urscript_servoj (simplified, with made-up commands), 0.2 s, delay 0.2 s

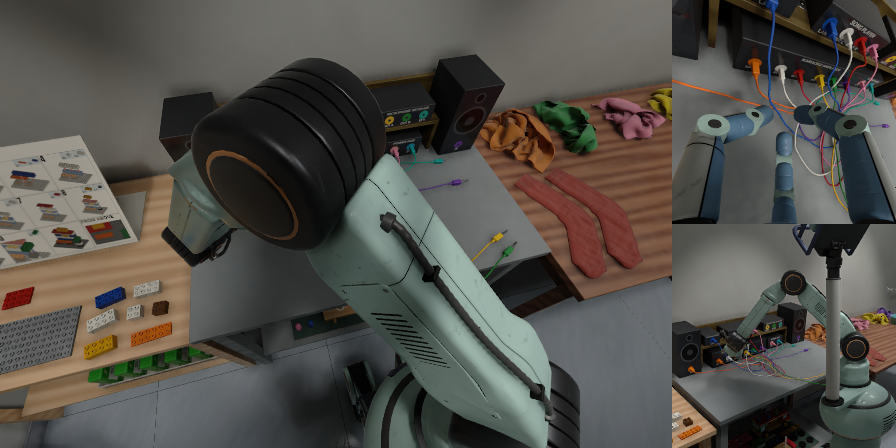R joints -46 36 104 96 -59 43, 499 256 164, 71 -42 -57, -44 -89 10, 25, tips 0 -21 147, 17 10 146, -18 10 147. Torso joints 260. Base. Head -15 58. Camera 40 192 714, 51 -14 -85, -26 -97 0
servoj([-0.8020, 0.6364, 1.8166, 1.6841, -1.0373, 0.7467])
rq_move(211)
set_thumb([0.000, -0.021, 0.147])
set_index([0.017, 0.010, 0.146])
set_middle([-0.018, 0.010, 0.147])
set_torso([0.260])
set_base([0.000, 0.000, 0.0000])
set_head([-0.2622, 1.0125])

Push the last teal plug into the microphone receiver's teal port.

servoj([-0.7389, 0.4960, 1.9592, 1.7842, -1.0464, 0.9509])
rq_move(210)
set_index([0.018, 0.010, 0.146])
set_middle([-0.018, 0.011, 0.147])
set_head([-0.2598, 1.0110])
